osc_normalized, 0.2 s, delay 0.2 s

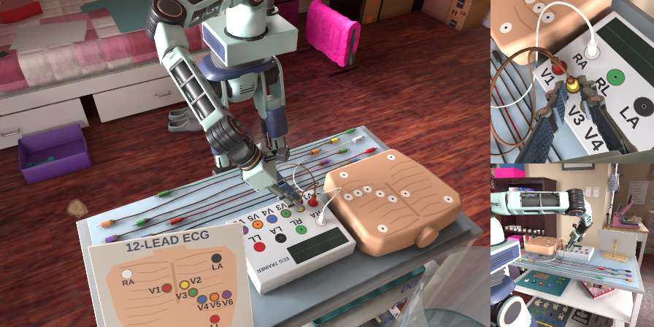R 613 -140 91, 28 55 -78, 91 -42 2, 21. Base. Camera 1157 -542 860, -65 31 -69, 43 90 0

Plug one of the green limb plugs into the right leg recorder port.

[-0.069, -0.100, 0.224, -0.084, 0.005, 0.006, 0.70, 0.000, 0.000, 0.000]
